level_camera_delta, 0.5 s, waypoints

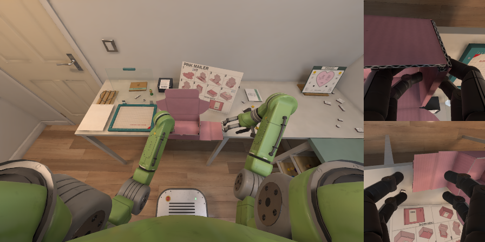R 267 561 336, -35 92 16, -94 -34 -6, 61, tips 19 -39 147, 18 38 147, -18 38 146, -18 -38 147. L -98 670 402, -7 91 41, -100 -7 -2, 3, tips 18 13 145, 18 -6 141, -18 -8 143, -18 11 145. Base. Head 0 56. Camera 738, 0 83 56, 100 0 0

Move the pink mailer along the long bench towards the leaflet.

R500500499500500500501t500499500i500500500m500500500r500500500 L500533514501500505497t500482491i501524483m501526484r501475488
